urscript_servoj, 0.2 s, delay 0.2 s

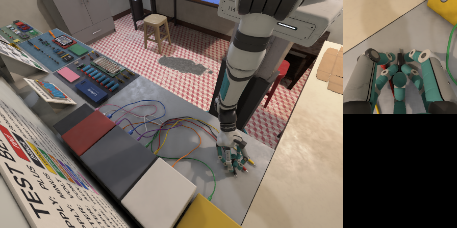R joints -21 84 114 -29 -61 132, 414 250 14, 39 60 -70, 19 -79 -58, 24, tips 0 -29 147, 27 -9 146, 7 8 146, 12 -17 93, -10 -5 146. Torso joints 940. Base. Camera 733 250 669, -40 -45 -80, -72 70 -3
servoj([-0.3677, 1.4616, 1.9820, -0.5012, -1.0594, 2.3087])
rq_move(216)
set_thumb([0.000, -0.029, 0.147])
set_index([0.027, -0.009, 0.146])
set_middle([0.007, 0.008, 0.146])
set_ring([0.012, -0.017, 0.093])
set_little([-0.010, -0.005, 0.146])
set_torso([0.940])
set_base([0.000, 0.000, 0.0000])

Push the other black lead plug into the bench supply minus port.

servoj([-0.3702, 1.4655, 1.9791, -0.4983, -1.0587, 2.3096])
rq_move(218)
set_middle([0.001, 0.008, 0.145])
set_little([-0.009, 0.001, 0.144])
set_base([0.000, 0.000, -0.0002])
